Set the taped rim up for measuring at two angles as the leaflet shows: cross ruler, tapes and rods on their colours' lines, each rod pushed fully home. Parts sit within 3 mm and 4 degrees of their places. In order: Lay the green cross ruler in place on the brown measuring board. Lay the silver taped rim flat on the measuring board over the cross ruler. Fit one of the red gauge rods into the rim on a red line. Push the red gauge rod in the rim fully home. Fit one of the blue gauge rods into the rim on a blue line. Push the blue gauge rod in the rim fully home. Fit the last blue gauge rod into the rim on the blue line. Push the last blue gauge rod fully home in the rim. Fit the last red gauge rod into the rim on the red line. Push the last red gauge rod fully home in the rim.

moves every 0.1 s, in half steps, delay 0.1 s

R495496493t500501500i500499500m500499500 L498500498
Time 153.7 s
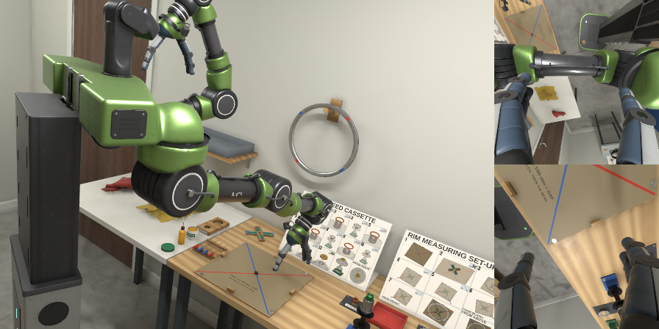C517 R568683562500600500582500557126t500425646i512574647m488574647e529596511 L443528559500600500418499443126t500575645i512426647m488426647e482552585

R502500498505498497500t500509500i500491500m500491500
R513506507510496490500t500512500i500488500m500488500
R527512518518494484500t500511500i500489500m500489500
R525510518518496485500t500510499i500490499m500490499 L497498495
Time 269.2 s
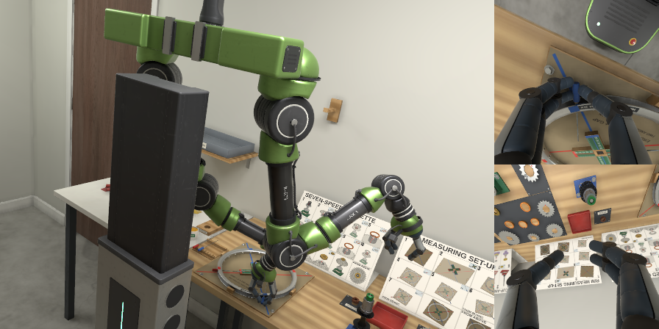C517 R641634520525593528426500568038t500472645i512527647m488527647e545630495 L547719553512599499406512532005t500511645i512487646m488489646e480622553

L497502512500502500500
L498502510
L498502508500496500500
L498502508500492498500
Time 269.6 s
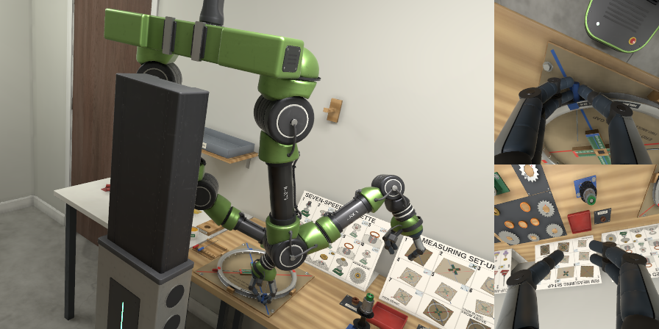C517 R641634520525593528426500568038t500472645i512527647m488527647e545630495 L547719554512599498406512532005t500511645i512487646m488489646e480621553

L499502506500488498500
L501502506500484498500
L501502504500484500500
L503502505500482500500
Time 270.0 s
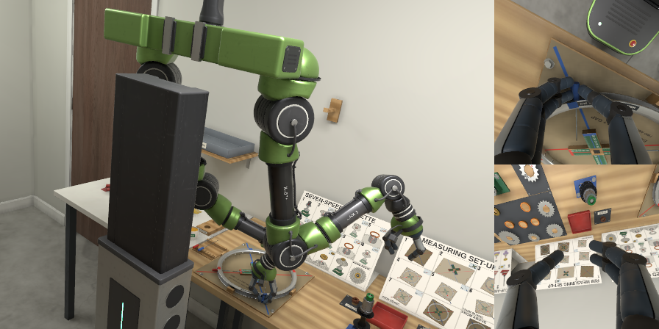C517 R641634520525593528426500568038t500472645i512527647m488527647e545630495 L548719555512599500403512523006t500511645i512487646m488489646e481621553

L503502503500482500500
L506502501500482500500
L506502501500484498500
L506502501500486498500t500495499i500506499m500506498
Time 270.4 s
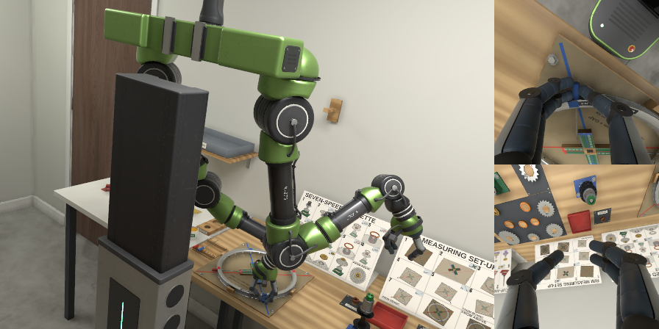C517 R641634520525593528426500567038t500472645i512527647m488527647e545630495 L548719555511599501402511514006t500511645i512487646m488489646e484620554

L502502500500488498500t500498499i500502499m500502499
L502502500t500501500i500499500m500499500
Lt500502500i500498500m500497500
L500502498498498498500t500503500i500496500m500496500
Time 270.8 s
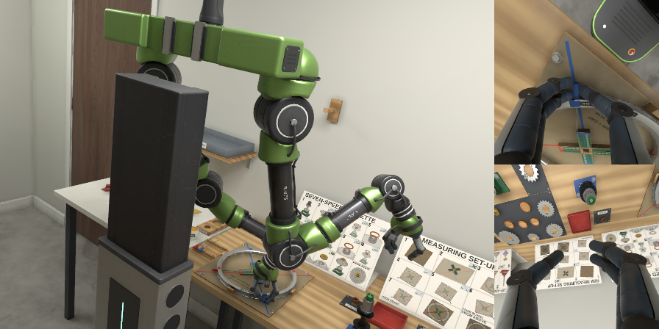C517 R641634520525593528426500568038t500472645i512527647m488527647e545630495 L549719555512599502401511509009t500512645i512486646m488488646e484619554

L500502492499498496500t500503500
L498502483t500503500m500497500
L497500475499500494500t500503501i500501500
L496500470500500492500t500503501i500501500
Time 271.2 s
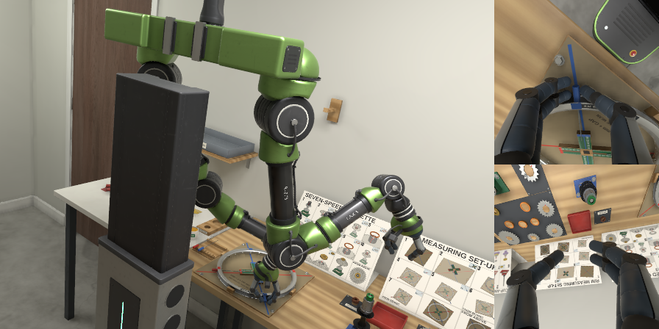C517 R641635520525593528426500568038t500472645i512527647m488527647e545630495 L550719553514599501401514508013t500514644i512484646m488484646e483620553

L496500472500500492500t500503501
L497500479499500494500t500503501
L497500487t500503501
Lt500503501
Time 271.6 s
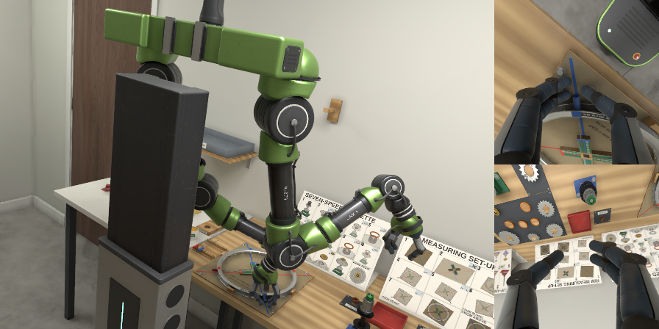C517 R641634520525593528426500568038t500472645i512527647m488527647e545630495 L550718549517598501402517508014t500515644i512484646m488484646e480622552

hold
Lt500503501
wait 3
L500500500500494500500
L506500501498488500500
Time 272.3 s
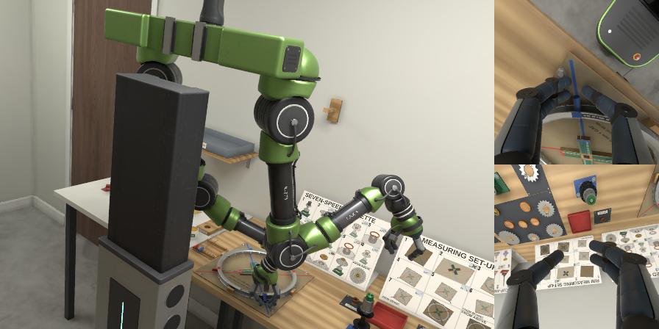C517 R641634520525593528426500568038t500472645i512527647m488527647e545630495 L550718549517598501402517508015t500516645i512484646m488484646e480622552

L511500505498478500500
L517500508496472499500
L518500510498470500500
L518500512498472498500t500500501
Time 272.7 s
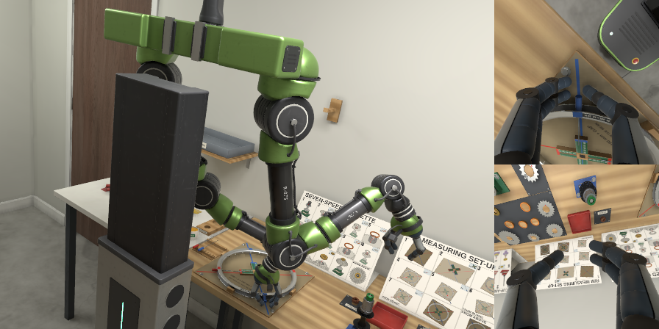C517 R641634520525593528426500568038t500472645i512527647m488527647e545630495 L552718550517599502402517494017t500518645i512484646m488484646e484620553

L512500509498480498500
L507502508498488498500t500499501
L501502506
L497504505t500499500
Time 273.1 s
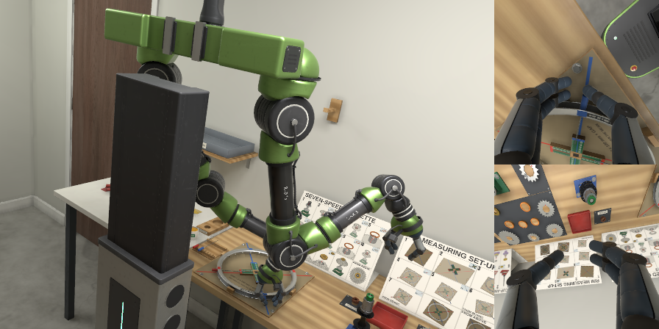C517 R641634520525593528426500568038t500472645i512527647m488527647e545630495 L554718552517598503403517485016t500517646i512484646m488484646e486618554

L493504503t500499500
L489504502
L487504501
L487504501t500501500
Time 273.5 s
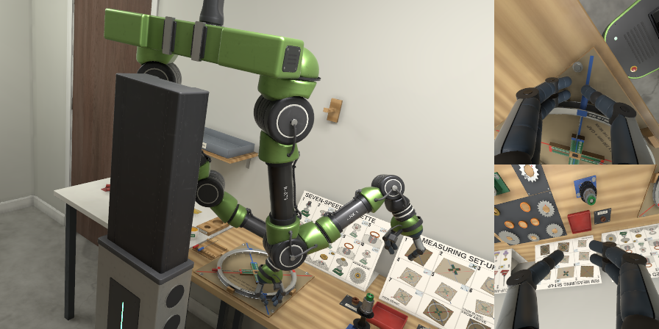C517 R641635520525593528426500568038t500472645i512527647m488527647e545630495 L554718552517598503403518484013t500514645i512484646m488484646e485619554

L489502502
Lt500504501
hold
L496500501t500505501
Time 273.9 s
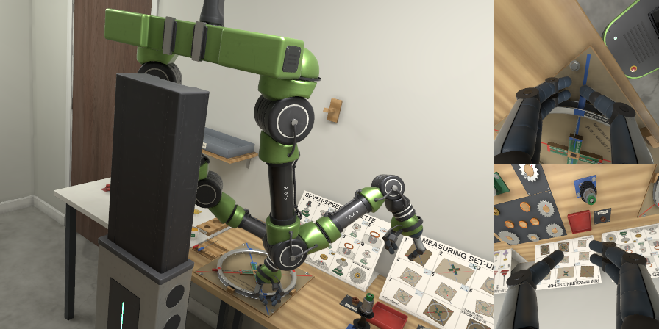C517 R641634520525593528426500568038t500472645i512527647m488527647e545630495 L553719552518598503403518484013t500514644i512484646m488484646e483620554

L499502504
L503502505t500505501
L505502505
L505502503
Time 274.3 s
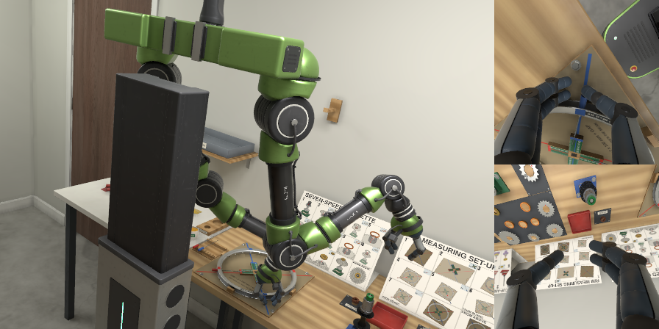C517 R641634520525593528426500568038t500472645i512527647m488527647e545630495 L554718552517598503403517484016t500517644i512484646m488484646e485619554

L505502503t500503502
L504500501
L502500498t500501501
L500500498t500499501
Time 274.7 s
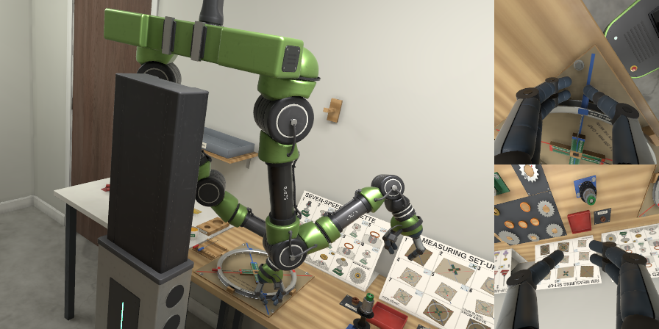C517 R641634520525593528426500568038t500472645i512527647m488527647e545630495 L554718552517599503403517484018t500519646i512484646m488484646e486618554

L500498498
Lt500498500
L498498502t500498500
Lt500498499
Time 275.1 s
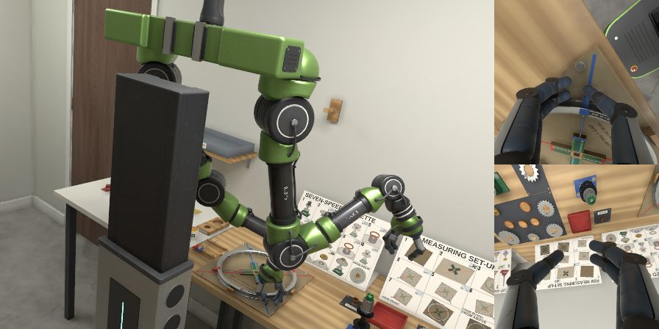C517 R641635520525593528426500568038t500472645i512527647m488527647e545630495 L555718552517598503403518484016t500517646i512484646m488484646e486618554

L495498503t500500499
L495498503
L497500503
hold
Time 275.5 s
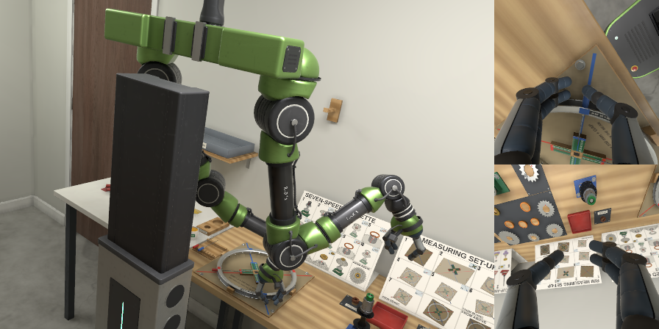C517 R641634520525593528426500568038t500472645i512527647m488527647e545630495 L555718553518598503403518484016t500517645i512484646m488484646e486619554

hold
L498498502
hold
L496498501
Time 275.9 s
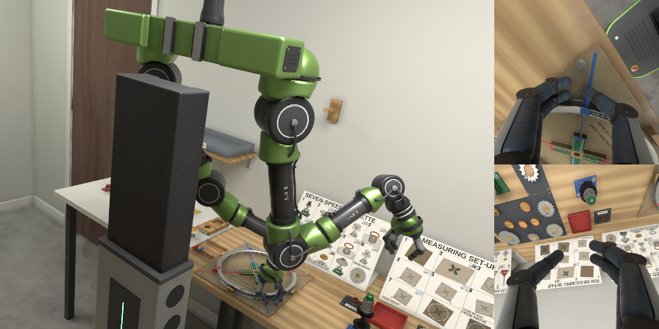C517 R641635520525593528426500568038t500472645i512527647m488527647e545630495 L555718553518598503403518484016t500517645i512484646m488484646e486618555

hold
hold
hold
hold
hold
